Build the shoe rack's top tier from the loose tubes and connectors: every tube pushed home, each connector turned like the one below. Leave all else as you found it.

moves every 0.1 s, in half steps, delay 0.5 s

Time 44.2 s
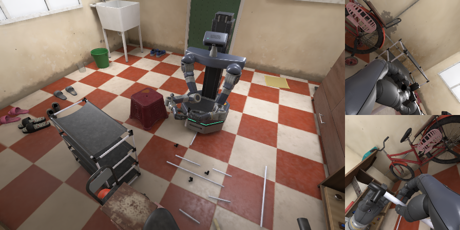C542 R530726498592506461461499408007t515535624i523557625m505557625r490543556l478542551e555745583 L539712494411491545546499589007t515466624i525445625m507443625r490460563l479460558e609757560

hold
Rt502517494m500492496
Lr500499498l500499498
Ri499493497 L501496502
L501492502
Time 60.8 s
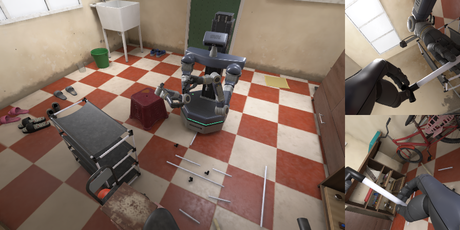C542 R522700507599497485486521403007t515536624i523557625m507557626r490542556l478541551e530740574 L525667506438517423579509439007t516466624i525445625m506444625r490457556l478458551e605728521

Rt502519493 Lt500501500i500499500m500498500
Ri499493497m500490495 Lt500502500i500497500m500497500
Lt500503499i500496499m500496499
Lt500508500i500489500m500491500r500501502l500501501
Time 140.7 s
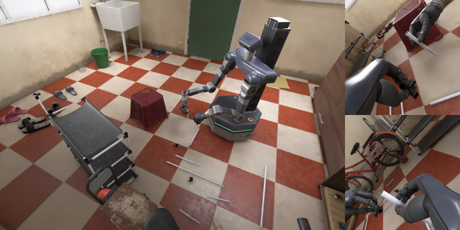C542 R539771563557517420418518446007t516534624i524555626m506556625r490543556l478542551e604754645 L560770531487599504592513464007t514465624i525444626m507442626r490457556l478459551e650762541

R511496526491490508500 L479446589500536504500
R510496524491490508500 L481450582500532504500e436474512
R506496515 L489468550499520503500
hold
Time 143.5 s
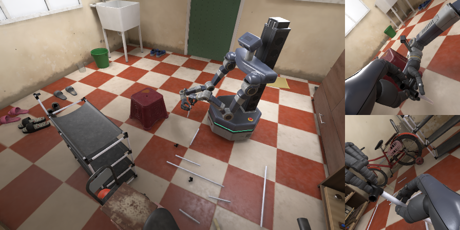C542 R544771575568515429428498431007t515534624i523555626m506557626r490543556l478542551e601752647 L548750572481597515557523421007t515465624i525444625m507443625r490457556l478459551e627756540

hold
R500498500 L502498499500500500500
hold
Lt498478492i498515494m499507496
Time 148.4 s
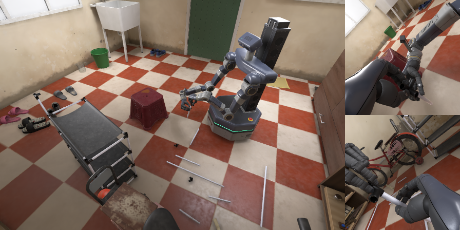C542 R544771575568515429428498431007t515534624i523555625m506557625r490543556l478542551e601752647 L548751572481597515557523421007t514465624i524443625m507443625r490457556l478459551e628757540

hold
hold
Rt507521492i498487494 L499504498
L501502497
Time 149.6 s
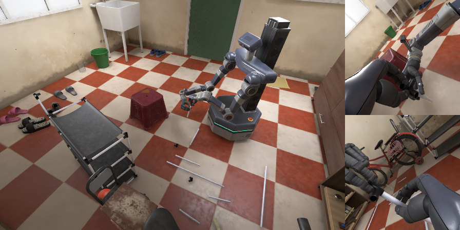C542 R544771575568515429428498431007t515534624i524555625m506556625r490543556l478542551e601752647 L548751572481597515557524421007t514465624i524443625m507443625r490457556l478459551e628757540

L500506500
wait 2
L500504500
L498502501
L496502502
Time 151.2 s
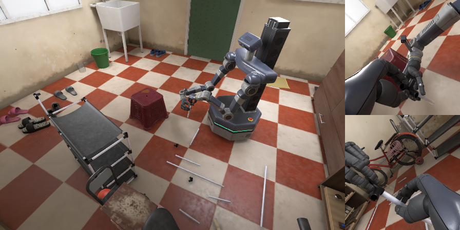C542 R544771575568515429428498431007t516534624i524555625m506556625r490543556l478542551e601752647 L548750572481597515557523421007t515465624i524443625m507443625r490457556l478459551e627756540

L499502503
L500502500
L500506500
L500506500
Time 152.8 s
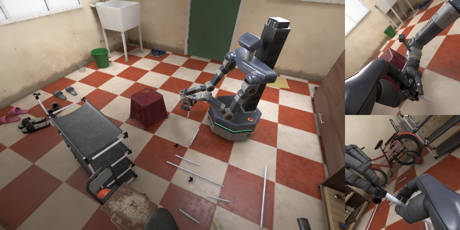C542 R544771575568515429428498431007t516534624i524555625m506556625r490543556l478542551e601752647 L548752573481597515557523421007t515465624i524443625m507443625r490457556l478459551e628757540

hold
hold
hold
R500498500 L500498500
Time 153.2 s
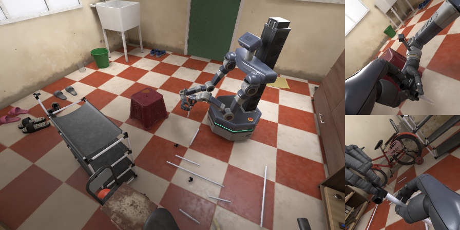C542 R544771575568515429428498431007t516534624i524555625m506556625r490543556l478542551e601752647 L548753573481597514557523421007t515465624i524443625m507443625r490457556l478459551e628757540

hold
hold
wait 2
Lt502485495i498510497m499507497
Lt500496499i499503499m500502499
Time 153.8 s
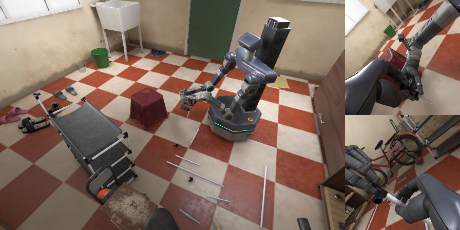C542 R544771575568515429428498431007t516534624i524555625m506556625r490543556l478542551e601752647 L548753573481597514557523421007t515465624i524443625m507443625r490457556l478459551e628757540

Lt500501500i500499500m500499500
Lt499502500i500498500m501498500
Rt504522492 Lt500503500i500497500m500496500
Lt500504500i500495500m500495500
Lt500510500i500488500m500487500r500501502l501502503
Lt500508500i500487499m500490500r500502506l500502505
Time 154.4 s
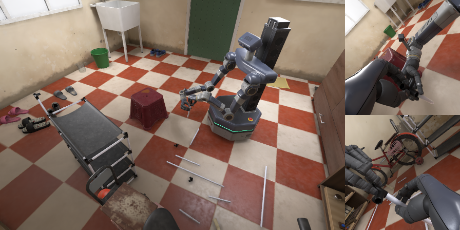C542 R544771575568515429428498431007t516534624i524555625m506556625r490543556l478542551e601752647 L547753573481597514557523421008t515466624i524443626m506443625r490457556l478459551e628757540

Li499492500r500502504l500501504
Li499498500m500499500r500502506l500501502
Lr500501505l500500502
Li500502500
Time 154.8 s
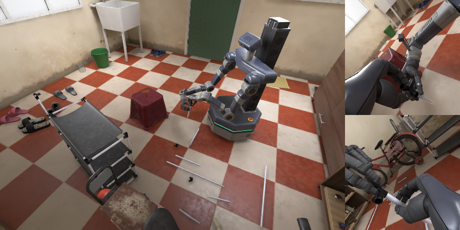C542 R544771575568515429428498431007t516534624i524555625m506556625r490543556l478542551e601752647 L547753573481597514557523421014t515468624i524440626m507440625r490457556l478459551e628757540

Ll501500502
Rt504521492i497487494m499493497 Lr500500501l501500502
Lr500500501
L502496499l500500502
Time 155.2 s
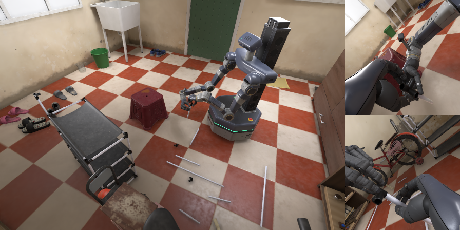C542 R544771575568515429428498431007t516534624i524555625m506556625r490543556l478542551e601752647 L547753573481597514557523421033t515477624i524428625m507429626r490459561l478460555e628757540

L506484498
L507466495
L508446492504498498500
L508436492507496497500
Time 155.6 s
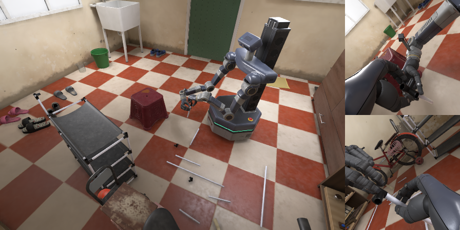C542 R544771575568515429428498431007t516534624i524555625m506556625r490543556l478542551e601752647 L547753573481597514557523421032t515477624i524430625m507430625r490460565l479461557e628757540

R501494502 L501440493519492494500
R499488503500502500500 L497450493528488490500
R496478506500506500500 L493460494532486488500
R495468509498512501500 L490464498534486488500
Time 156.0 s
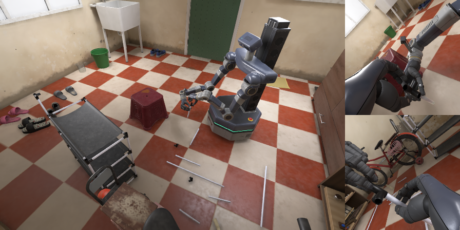C542 R544771575568515429428498431007t516534624i524555625m506556625r490543556l478542551e601752647 L548748572481597515557523421032t515477624i524430625m507430625r490460566l479461559e627756540

R491458510498518501500 L488464498534486488500
R490452513498520501500 L490466498532486488500
R490448513496520502500 L490466498532486488500
R491446515496518500500 L490466498534486488500
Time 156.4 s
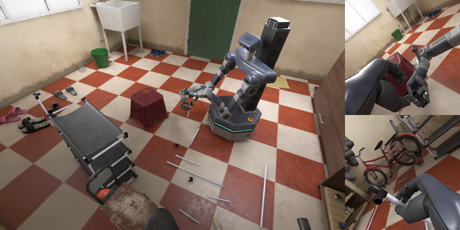C542 R544770575568515428428498431007t516534624i524555625m506556625r490543556l478542551e601752647 L549737571484595526563530428032t515477624i524430625m507430625r490460566l479461559e621754540

R491444515497518499500 L490468498534486488500
R490446513497520499500 L490468498532484488500
R490446513496520502500 L492468497532484488500
R490446513496518502500 L493468499532486488500
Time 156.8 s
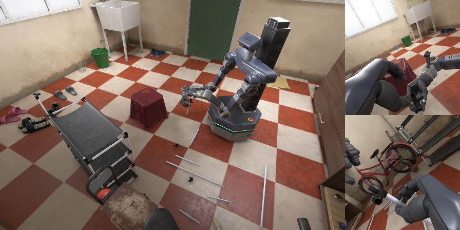C542 R542762577559514421420497440007t516534624i524555625m506556625r490543556l478542551e607755648 L547729571488587548573540444032t515477624i524430625m507430625r490460566l479461559e619753540

R490446513496518502500 L491468499532486488500
R490446513497520499500 L491468499532486488500
R490446513497520499500 L493468499532486488500
R490446513496518502500 L494468501532486488500
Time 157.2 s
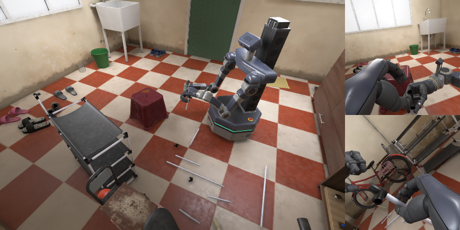C542 R538749580545512412411496454007t516534624i524555625m506556625r490543556l478542551e613758649 L544720572489572569583545467032t515477624i524430625m507430625r490460566l479461559e619753541

R490446513496518502500 L491468499534484488500
R491446510496520502500 L492468501534484488500
R491446510498520501500 L492468501532486488500
R491446510497518499500 L494468501532486488500
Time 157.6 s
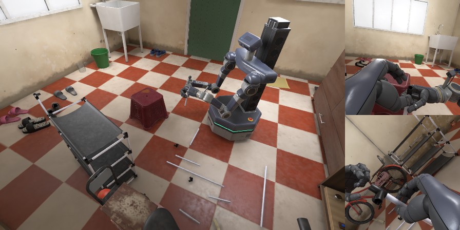C542 R535737583532511406405495468007t516534624i524555625m506556625r490543556l478542551e617759649 L542713572486554583589543487032t515477624i524430625m507430625r490460566l479461559e621754543

R490446513496520500500t504522492i497486495m500492497 L494468501532486488500
R490446513496520502500 L492468501532486488500
R489446511498518501500 L492468501533484490500
R491446510498518501500 L494470502534484488500
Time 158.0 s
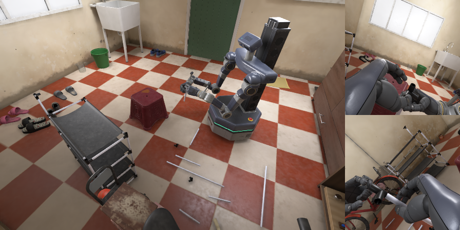C542 R533725585517509402402493482007t516534624i524555625m506556625r490543556l478542551e618759649 L539705572480533592593536507032t515477624i524430625m507430625r490460566l479461559e623755545

R492446512498520501500t503520493i496487494m500494497 L494468502534486488500
R491450510498518501500t503518493i496488494 L494470502530488489500
R496470506498510501500t503517494i496488495m500495497 L496482502517492495500
Ri497489496m499495498
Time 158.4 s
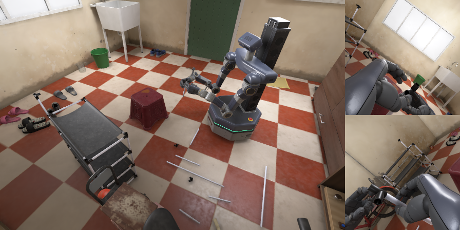C542 R530713588503506400400493497007t516534624i525555626m506556625r490543556l478542551e618759649 L537697572472512595594523525032t515477624i524430625m507430625r490460566l479461559e626756548

Rt504518494
Rt504520493i498487494m499494497
Rt504519493i498487494
hold
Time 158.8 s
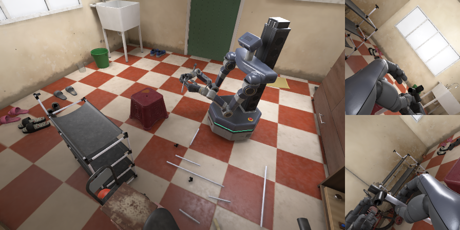C542 R527703590490505401401493510007t515533624i524555625m507556625r490543556l478542551e614758648 L535690573463492593592509538032t515477624i524430625m507430625r490460566l479461559e628757551

hold
R501500497t504520493
Rm500493497
hold
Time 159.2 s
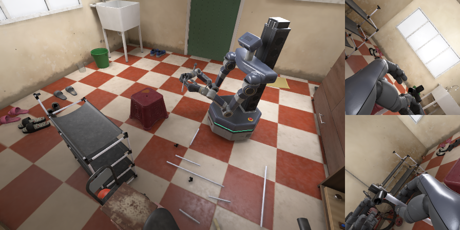C542 R527702590489505401401493510007t516534624i523555626m506557625r490543556l478542551e614758648 L535690573462492592592508538032t515477624i524430625m507430625r490460566l479461559e628757551

hold
L493500520499500503500
L486502539
L488502538499498503500
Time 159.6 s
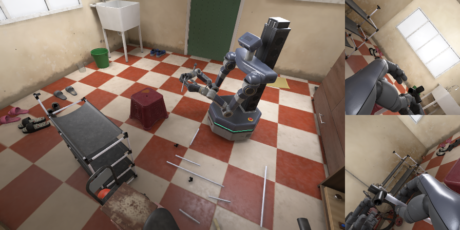C542 R527703590489505401401493510007t516533624i524555625m506556625r490543556l478542551e614758648 L535690573462492592592508538032t515477624i524430625m507430625r490460566l479461559e628757551

L493498525
L494498518
L496498515
L498498510
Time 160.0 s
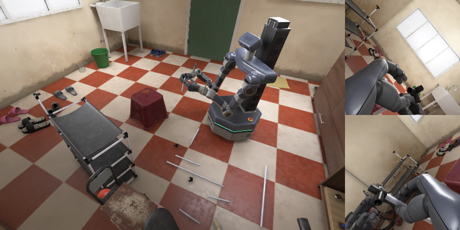C542 R527703590489505401401493510007t516534624i524555625m507556625r490543556l478542551e614758648 L534691576462492592592509538032t515477624i524430625m507430625r490460566l479461559e628757551

hold
hold
hold
hold
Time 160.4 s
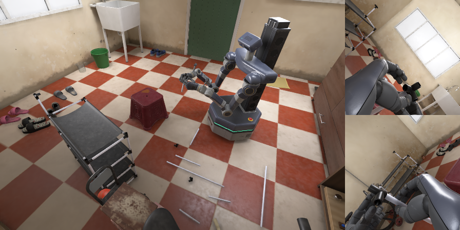C542 R527703590489505401401493510007t516534624i524555625m507556625r490543556l478542551e614758648 L532691581461492592591510539032t515477624i524430625m507430625r490460566l479461559e628756553

Lt500496500i500504500m499505500
Lt500495500i500505500
Li500505500m500506500
Lt500496500i500505500m500506500
Lt500496500i500505500m500505500
Lt500496500i500505500m500506500
Lt500496500i500505500m500506500
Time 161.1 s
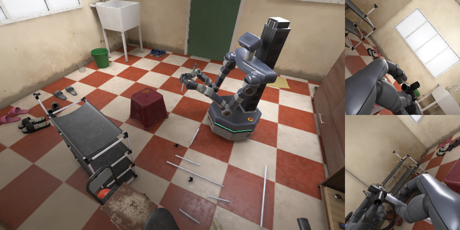C542 R527703590489505401401493510007t516534624i524555625m507556625r490543556l478542551e614758648 L532691582462492592591510539031t515477624i524431625m507430626r490460566l479461559e628756554

Lt500496500i500505500m500506500
Lt500496500i500501500m500506500
Lt500501500m500506500
Lt501493498i499505498m500503498
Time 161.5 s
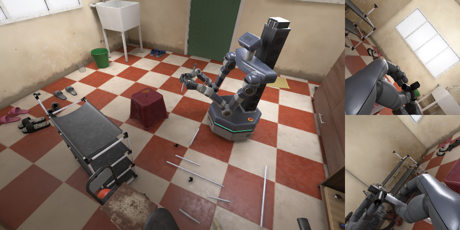C542 R527703590489505401401493510007t516534624i524555625m507556625r490543556l478542551e614758648 L532691582462492592591510539018t515471624i524437625m506438626r490460566l479461559e628756554

Lt502482494i498511496m499507495r500500497l500500498
Lt502479493l501500497
Lt502478492i498510496m499508495r500500497
Lt502478492i498512496m500508496r500500497l501499497
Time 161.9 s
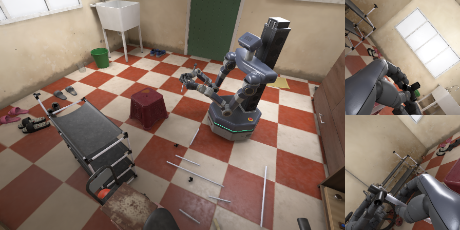C542 R527703590489505401401493510007t516534624i524555625m507557625r490543556l478542551e614758648 L532691582461492592591510539011t515468625i524441626m506444626r490460566l479461559e628756554

Lt502479492r500500497
Lm500509496l500500498
Lr500500497l500500498
hold
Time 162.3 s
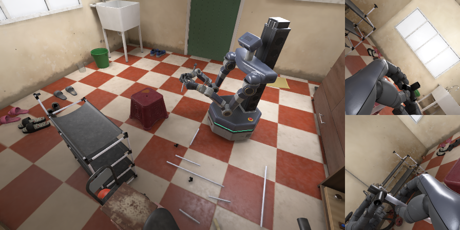C542 R527703590489505401401493510007t516533624i524555625m507557625r490543556l478542551e614758648 L532691582462492592591510539008t515467624i524442625m506446625r490460564l479461558e628756554

hold
Rt505519493 L503494501m499509495r500499498l500499498
L503490501
L504486498
